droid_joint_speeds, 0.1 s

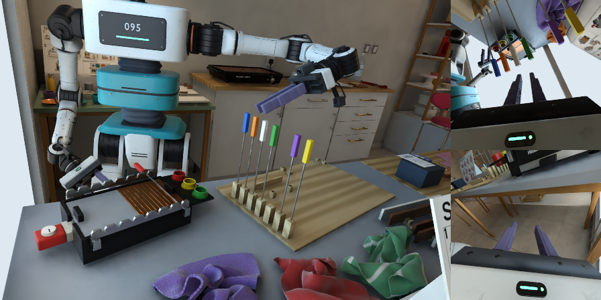R joints -27 13 -11 96 -94 45 -73, 298 -33 676, 42 82 -39, 71 -56 -43, 50. L joints 89 94 -90 89 -29 75 83, 432 387 1069, 33 -82 -47, 94 24 23, 22. Torso joints 368. Base. Camera 1137 244 1241, -92 8 -38, 4 99 11

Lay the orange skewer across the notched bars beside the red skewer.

[-0.01, -0.03, 0.03, 0.01, -0.03, 0.03, 0.00, 0.61, 0.95, 0.53, -1.24, -0.06, 0.47, 0.07, -0.15, 0.83, 0.000, 0.000, 0.000, 0.00]
